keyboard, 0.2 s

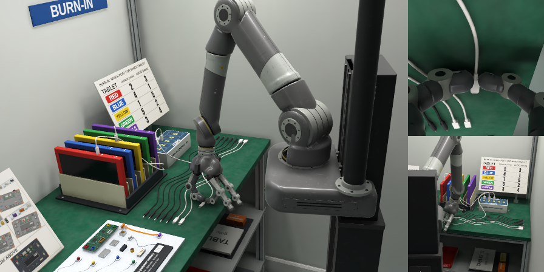R -47 847 1294, -9 97 -23, 85 -5 -52, 4, tips 0 -15 159, 30 125 157, 0 13 162, -30 125 157. Base. Camera 854, -2 41 91, 100 6 0

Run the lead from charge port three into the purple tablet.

> r4 k1 l1 x4 thumb 0 3 -3 index 0 -7 6 middle 0 -5 -4 ring 0 -6 5
